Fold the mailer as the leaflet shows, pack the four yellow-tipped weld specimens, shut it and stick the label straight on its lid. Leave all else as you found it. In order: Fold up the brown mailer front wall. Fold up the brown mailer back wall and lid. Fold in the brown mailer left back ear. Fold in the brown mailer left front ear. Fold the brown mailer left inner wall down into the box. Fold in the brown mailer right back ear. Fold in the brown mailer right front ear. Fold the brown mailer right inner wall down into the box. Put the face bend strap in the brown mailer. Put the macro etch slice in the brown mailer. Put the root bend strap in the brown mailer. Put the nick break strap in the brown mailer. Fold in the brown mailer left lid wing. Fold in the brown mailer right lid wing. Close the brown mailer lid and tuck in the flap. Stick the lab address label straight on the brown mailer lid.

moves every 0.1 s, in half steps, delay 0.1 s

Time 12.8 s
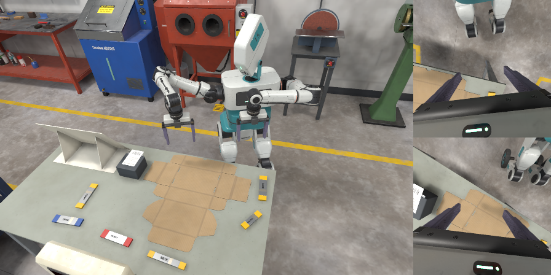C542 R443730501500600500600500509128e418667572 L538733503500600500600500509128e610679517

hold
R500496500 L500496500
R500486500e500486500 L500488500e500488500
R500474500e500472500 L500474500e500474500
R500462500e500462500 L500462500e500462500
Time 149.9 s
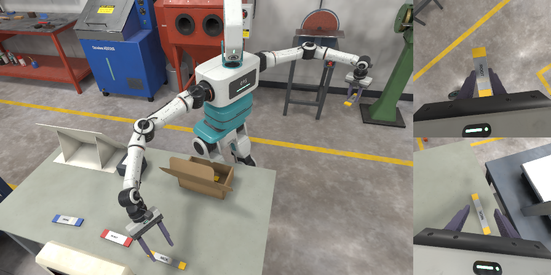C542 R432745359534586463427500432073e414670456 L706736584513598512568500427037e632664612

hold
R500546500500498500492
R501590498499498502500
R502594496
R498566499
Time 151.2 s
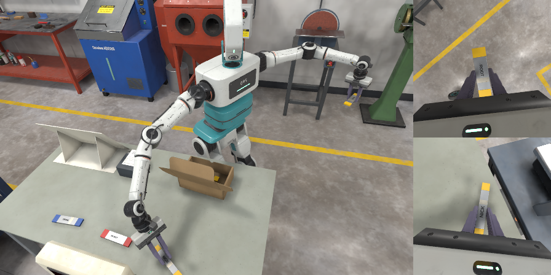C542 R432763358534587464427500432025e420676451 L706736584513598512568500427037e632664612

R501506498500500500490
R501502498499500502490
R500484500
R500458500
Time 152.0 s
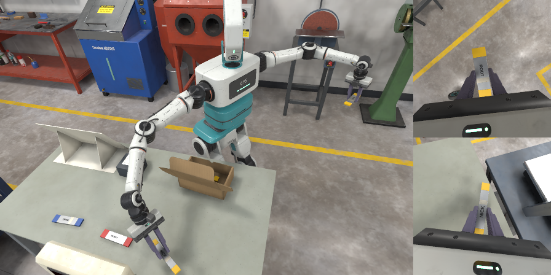C542 R432746358533587463427499432025e415671455 L706736584513598512568500427037e632664612

R500440500
R502468501
R501486498
hold
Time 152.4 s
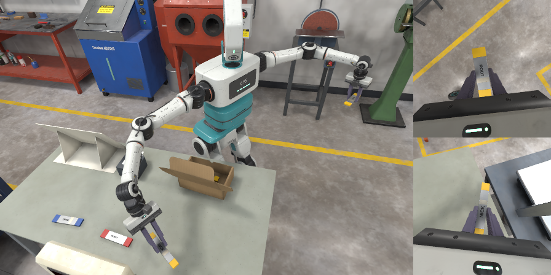C542 R433735358533587463427499432025e412668458 L706736584513598512568500427037e632664612

R500498500
hold
R499490502
R499450502
R500406500
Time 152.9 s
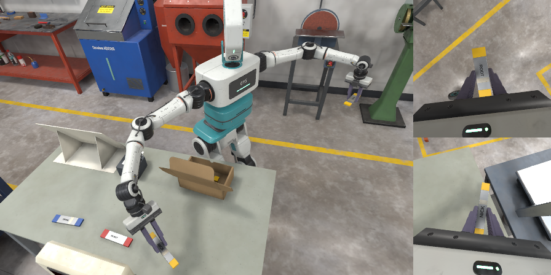C542 R433735358533587463427499432025e412668458 L706736584513598512568500427037e632664612

R500384500
R500384500
R498386499
R498386499
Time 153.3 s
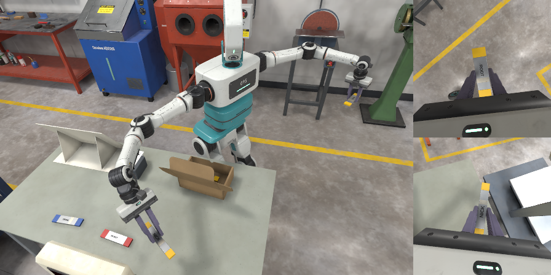C542 R432712358533587464427499432025e413666457 L706736584513598512568500427037e632664612

R501392498e542476467
R503406499e541466469
R503434499
R500464500
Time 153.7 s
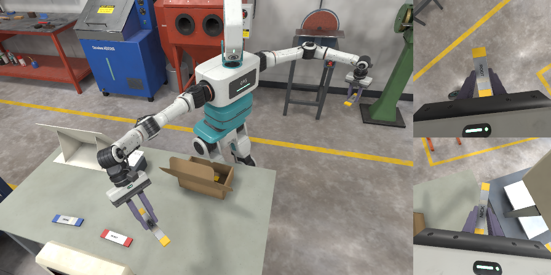C542 R432690358534587464427500432025e421662451 L706736584513598512568500427037e632664612

R500486500
hold
hold
hold
R500498500 B499500495
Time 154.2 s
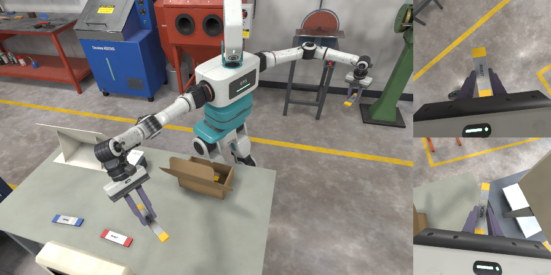C542 R432685358533587463427499432025e423660449 L706736584513598512568500427037e632664612

B498500487
B497500477
R496498500 L499496497 B496500467
B494500458
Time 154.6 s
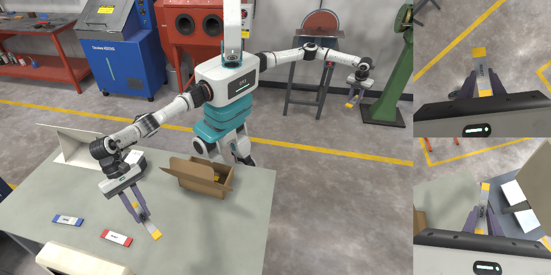C542 R425685362532587462425499434025e418660453 L707736577513598511566500425037e633664608

R496498503499500497500 L499496497 B493500450
B492501444
L498496499 B491501437
B490501431
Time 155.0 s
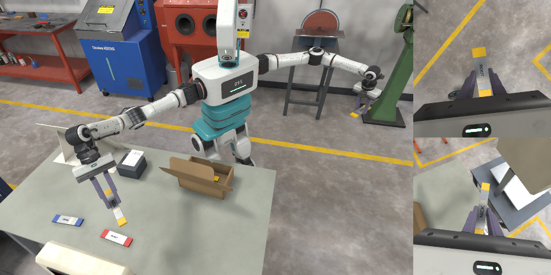C542 R394685378527587458416500446025e401660469 L705736549515598509554500416037e637664590

R497498501500500500500 B489500426
R496498503 L498496499 B489500423
B489501421
B489501420
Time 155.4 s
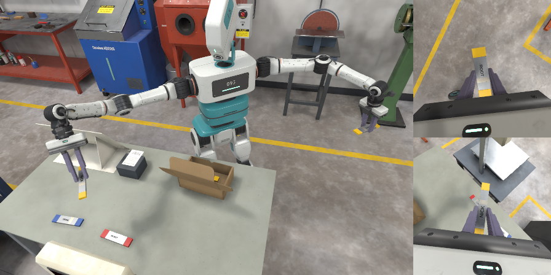C542 R353685410517587453406500466025e380660497 L694736508516598506534500406037e637664564

B489501419
L500496500 B489501420
B489501423
B489501427
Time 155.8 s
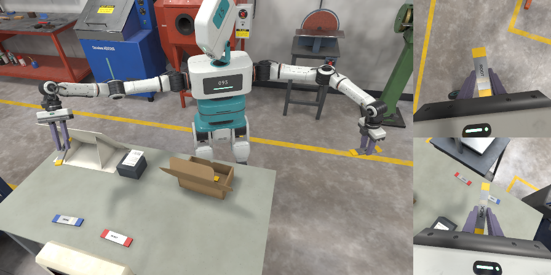C542 R318685456505587450401500490025e366660534 L672736467517598502510500401037e630664535

B490501431
B491500436
L502498501 B492500443
R501498498 B493500450
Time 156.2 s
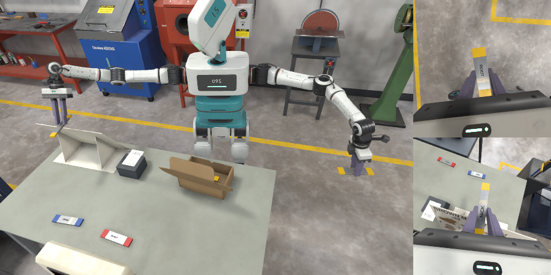C542 R297685501494587450401500511025e360660567 L646736438517598498489500401037e619664512

B494500458
R501498498 L501498503 B496500467
L501496503 B497500476
R501498498 B498500486
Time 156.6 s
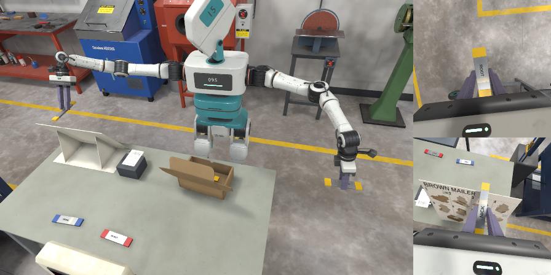C542 R289685531488587451403500524025e360660588 L627736422517598496476500403037e610664500

R502496496 L504498502 B499500495
hold
hold
hold
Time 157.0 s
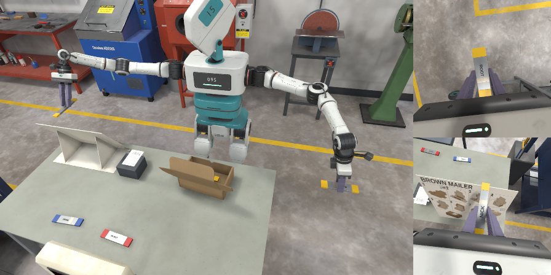C542 R288685536487587452404500527025e361660591 L623736420517598495474500404037e609664498

hold
R542498482502492501500
R586498463505482503500
R604500456506478501500
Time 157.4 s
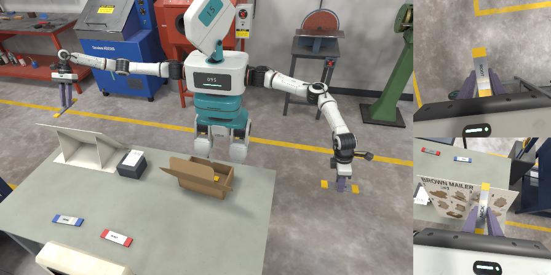C542 R291685534487587452403499525025e361661594 L623736420517598495473500404037e609664498

R606500457505478498500
R604502458505478498500
R604502458505478498500
R602502457504480500500
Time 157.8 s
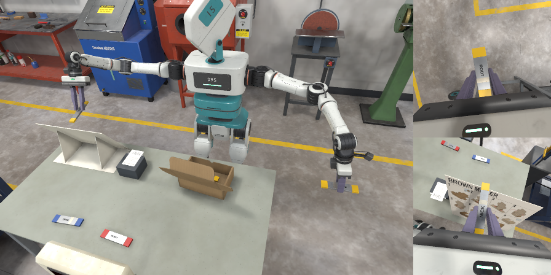C542 R313686524493589455400497509025e362665601 L623736420517598495473500404037e609664498

R603504455504480500500
R602512457503478499500
R600520456504474497500
R597528457504474497500
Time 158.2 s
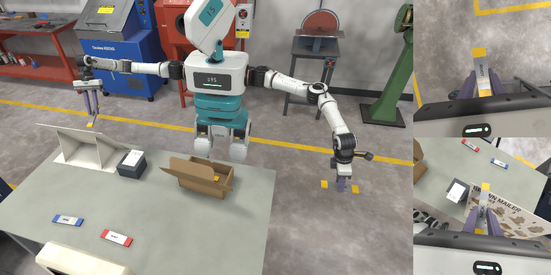C542 R335688514500591458400497493025e362665602 L623736420517598495473500404037e609664498

R596532459503476499500
R596532459503478499500
R596532459501478498500
R596534459501478498500e498500471
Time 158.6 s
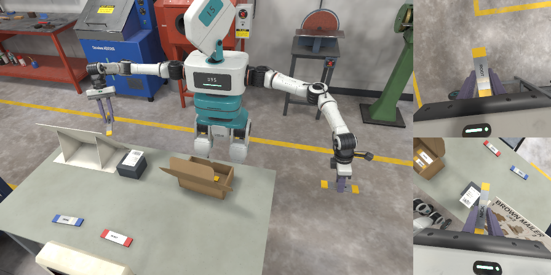C542 R357695505508592462403498475025e361666598 L623736420517598495473500404037e609664498

R594534460501478498500e498500462
R594532460501478498500e499500455
R595532458501476498500e499502451
R595532458499478497500e501502445
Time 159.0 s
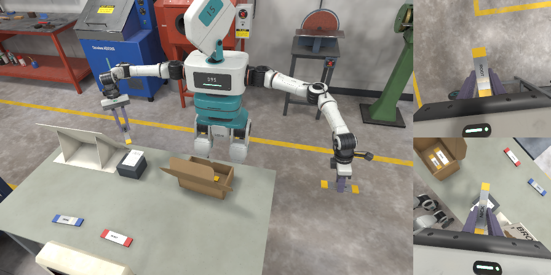C542 R377703496515593465409499460025e360666590 L623736420517598495473500404037e609664498

R594534460500478496500e503508442
R596532461499478497500e506508439
R596532459499478497500e508508435
R596532459497478496500
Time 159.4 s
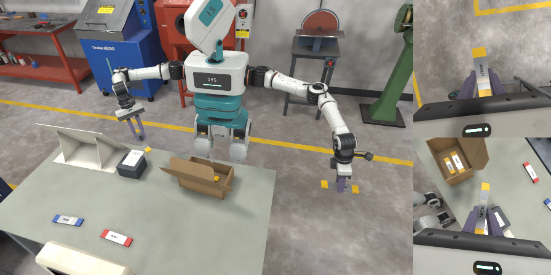C542 R398711486522592469417501445025e361667576 L623736420517598495473500404037e609664498

R594534460497478496500
R594532460497478496500
R594532460497478496500
R595532458495478496500
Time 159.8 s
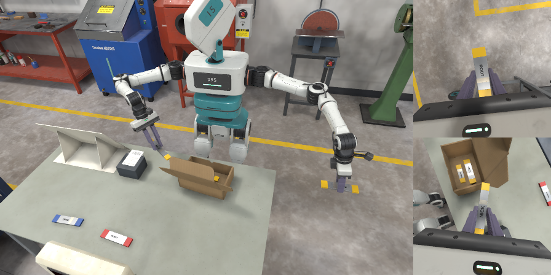C542 R419718477529592472427502431025e364670561 L623736420517598495473500404037e609664498

R595532458496478494500
R595532458495480496500e540516433
R594532460495480496500e547516432 L492496503500504500500
R594530460495478496500e553520434 L453490516505528503500
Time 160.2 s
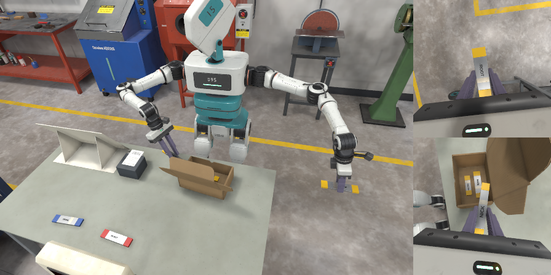C542 R440726467536590476440502420025e373675545 L623736420517598495473500404037e609664498

R592530459494478495500e555522440 L412482527512556503500
R591532461492476494500e556524447 L392478533512568503500
R586538463492474494500e557528454 L389480534511570505500
R570556469494484495500 L389480534513570506500
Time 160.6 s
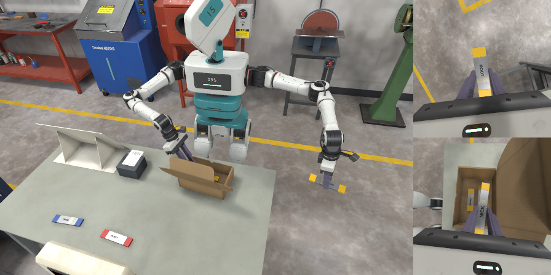C542 R461734458543588479455501411025e385679531 L608734425514599496443505418037e612663501

R550578477 L389480534513570506500
R525586490 L387480533510570507500
R505582498 L387480533508570506500
R496566500 L389480534507570508500
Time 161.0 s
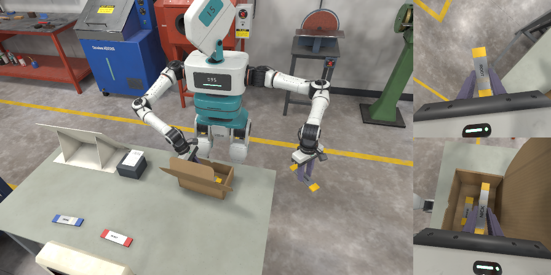C542 R473749453546587481461500408025e395688525 L584730432508600498409507459037e611662501

R497548501500500500511 L389480534506570507500e479486479
R498522499 L389482534506570507500e472486474
L390486532506570507500e471492473
R497502501 L390496532505570509500e467494471
